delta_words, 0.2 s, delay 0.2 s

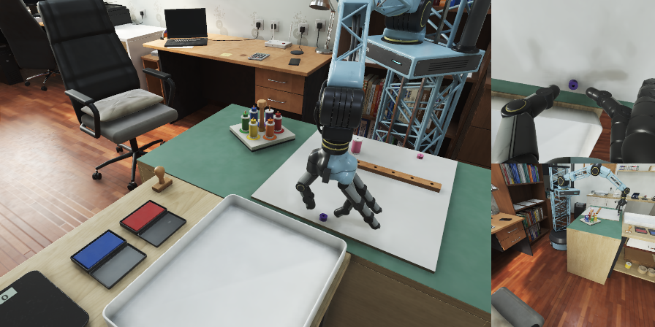R 198 554 624, 0 100 0, 90 0 -43, 48, tips 0 -37 176, 30 122 159, 0 35 178, -30 125 157. Base. Camera 1390, -1 56 83, 100 2 0

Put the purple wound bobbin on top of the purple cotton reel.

R down 15 close 20t500512500i500502498m500489500r500500500 B500500500
